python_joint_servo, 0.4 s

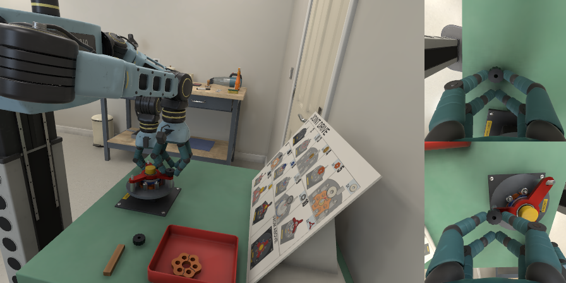R joints 88 21 -98 100 -94 82 78, 420 -15 98, 0 0 -100, -100 -3 0, 20, tips 19 -20 130, 19 17 130, -19 7 127, -19 -7 127. L joints 58 43 -91 131 -123 88 101, 291 101 17, 0 0 -100, 98 22 0, 20, tips 19 19 131, 19 -17 131, -19 -6 128, -19 7 128. Torso joints 731. Base. Camera 647 -584 403, -20 92 -34, 97 24 9
right.servo_j([1.535, 0.359, -1.716, 1.744, -1.634, 1.423, 1.362])
right.gripper.move(0.020)
right.move_thumb(0.019, -0.020, 0.130)
right.move_index(0.019, 0.017, 0.130)
right.move_middle(-0.019, 0.007, 0.127)
right.move_ring(-0.019, -0.007, 0.127)
left.servo_j([1.010, 0.756, -1.584, 2.284, -2.141, 1.540, 1.760])
left.gripper.move(0.020)
left.move_thumb(0.019, 0.019, 0.131)
left.move_index(0.019, -0.017, 0.131)
left.move_middle(-0.019, -0.006, 0.128)
left.move_ring(-0.019, 0.007, 0.128)
torso.move(0.731)
base.move(0.000, 0.000, 0.000)

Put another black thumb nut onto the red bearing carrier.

right.servo_j([1.521, 0.375, -1.697, 1.697, -1.640, 1.435, 2.437])
right.gripper.move(0.005)
right.move_thumb(0.019, -0.008, 0.127)
right.move_index(0.019, 0.001, 0.124)
right.move_middle(-0.019, 0.000, 0.125)
right.move_ring(-0.019, 0.000, 0.124)
left.servo_j([1.010, 0.756, -1.585, 2.284, -2.142, 1.540, 1.761])
left.gripper.move(0.005)
left.move_thumb(0.019, 0.010, 0.129)
left.move_index(0.019, -0.002, 0.125)
left.move_middle(-0.019, -0.003, 0.126)
left.move_ring(-0.019, 0.003, 0.126)
